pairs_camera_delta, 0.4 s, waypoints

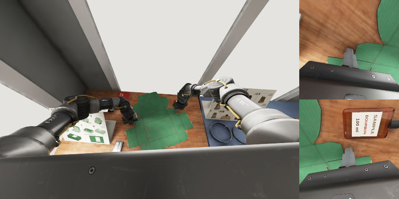R 254 93 928, 0 54 84, 95 -25 16, 0. L -150 200 859, 0 55 84, 95 -25 16, 0. Base. Camera 847, 0 -54 -84

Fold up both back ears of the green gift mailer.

R: position x=-6 y=+11 z=-2 rotation rx=+0.1 ry=+1.3 rz=+1.9 | L: position x=+16 y=-8 z=+10 rotation rx=+0.4 ry=+0.9 rz=+1.5 grip=+1
